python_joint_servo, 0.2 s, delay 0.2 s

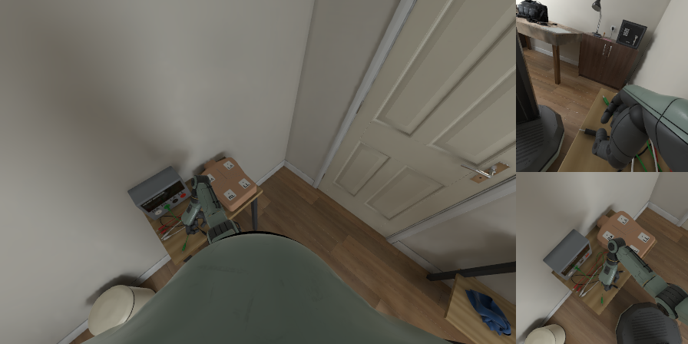R joints -28 27 53 33 -106 -95, 412 290 36, -25 -22 -94, -66 75 0, 4, tips 22 40 128, 24 73 131, 7 52 89, -13 48 79. Torso joints 747. Base. Camera 104 -2 939, 60 -2 -80, -3 -100 0
arm.servo_j([-0.492, 0.478, 0.929, 0.580, -1.845, -1.654])
arm.gripper.move(0.004)
arm.move_thumb(0.022, 0.040, 0.128)
arm.move_index(0.024, 0.073, 0.131)
arm.move_middle(0.007, 0.052, 0.089)
arm.move_ring(-0.013, 0.048, 0.079)
torso.move(0.747)
base.move(0.000, 0.000, 0.000)

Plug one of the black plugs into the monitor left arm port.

arm.servo_j([-0.505, 0.493, 0.833, 0.526, -1.819, -1.755])
arm.move_index(0.023, 0.073, 0.131)
